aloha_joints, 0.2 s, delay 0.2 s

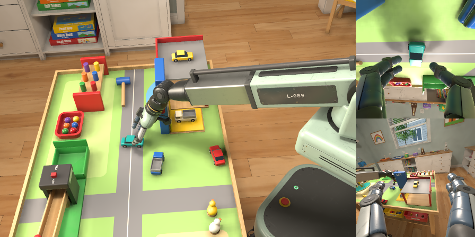R joints 32 87 97 83 -92 5, 609 -238 1045, 50 86 -12, 85 -52 -13, 126, tips 0 -75 146, 12 74 147, -12 74 147. L joints 18 69 177 -14 -42 -61, 681 412 679, 40 29 -87, -62 78 -3, 57, tips 0 38 145, 12 -37 146, -12 -36 147. Torso joints 592. Camera -73 957 1681, 49 -50 -71, -74 -67 -4
[0.309, 1.211, 0.177, -0.238, -0.727, -1.060, 0.46, 0.000, 0.038, 0.145, 0.012, -0.037, 0.146, -0.012, -0.036, 0.147, 0.566, 1.522, 0.097, 1.446, -1.599, 0.082, 1.00, 0.000, -0.075, 0.146, 0.012, 0.074, 0.147, -0.012, 0.074, 0.147, 0.592]

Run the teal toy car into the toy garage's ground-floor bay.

[0.318, 1.169, 0.201, -0.244, -0.684, -1.056, 0.39, 0.000, 0.033, 0.145, 0.012, -0.033, 0.146, -0.012, -0.033, 0.147, 0.566, 1.522, 0.097, 1.446, -1.599, 0.082, 1.00, 0.000, -0.075, 0.146, 0.012, 0.074, 0.147, -0.012, 0.074, 0.147, 0.592]
